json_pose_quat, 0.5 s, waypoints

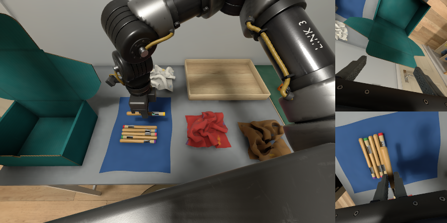R 413 -8 102, -1 -1 -100, 97 -26 0, 14. L 471 287 466, 40 13 -91, -3 99 13, 110. Base. Head -14 55. Camera 120 -17 512, 56 -14 -82, -24 -97 0
{"right": {"position": [0.413, -0.008, 0.102], "rotation": [0.001, 0.793, 0.609, -0.004], "gripper": 0.014}, "left": {"position": [0.471, 0.287, 0.466], "rotation": [0.207, 0.001, 0.976, 0.065], "gripper": 0.110}, "base": [0.000, 0.000, 0.000], "head": [-0.243, 0.961]}

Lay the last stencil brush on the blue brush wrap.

{"right": {"position": [0.393, 0.030, 0.059], "rotation": [0.000, 0.793, 0.609, -0.003], "gripper": 0.011}, "base": [0.000, 0.000, 0.001]}
